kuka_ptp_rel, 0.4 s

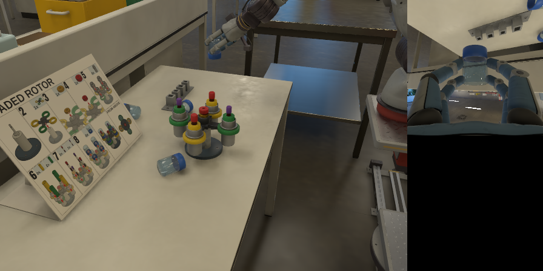R joints -4 24 114 -104 20 32, 959 -42 220, 71 -29 -64, 38 92 0, 39, tips 19 -27 146, 18 28 146, -18 28 146, -18 -28 146. Torso joints 385. Base. Camera 615 1180 601, 26 -81 -52, -95 -30 0

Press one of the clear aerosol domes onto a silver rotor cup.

PTP_REL {A1 -1.10, A2 -1.83, A3 2.54, A4 -9.87, A5 2.26, A6 9.25}
GRIP(24.7)
